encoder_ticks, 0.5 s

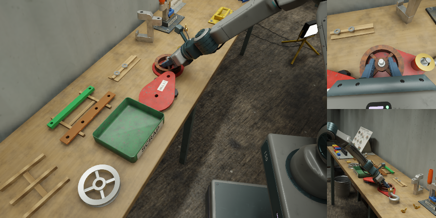R joints 79 47 42 107 46 -12 100, 528 -441 35, 61 -34 -72, -47 -88 1, 36. Torso joints 465. Camera 465 313 639, 7 -63 -77, -99 -12 1
2945,2588,2522,3269,2573,1912,3189,36,465

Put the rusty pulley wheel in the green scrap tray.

2925,2539,2492,3271,2612,1948,3187,0,465
